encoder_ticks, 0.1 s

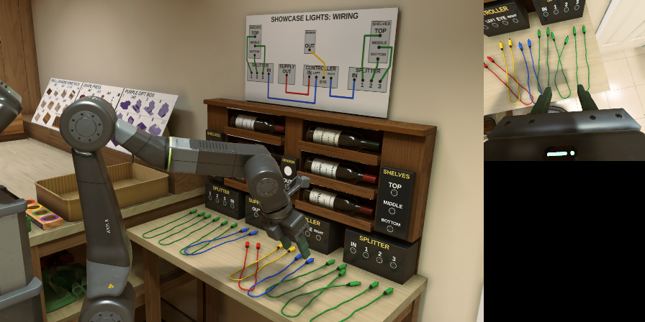R joints 36 6 92 16 57 -34, 409 -263 956, 49 -6 -87, -12 -99 0, 50. Torso joints 250. Base. Camera -347 -797 1414, 70 66 -26, 69 -72 1
2453,2111,3092,2230,2701,1660,50,250,0,0,2048

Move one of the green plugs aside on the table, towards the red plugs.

2455,2103,3109,2249,2671,1653,50,250,0,0,2048
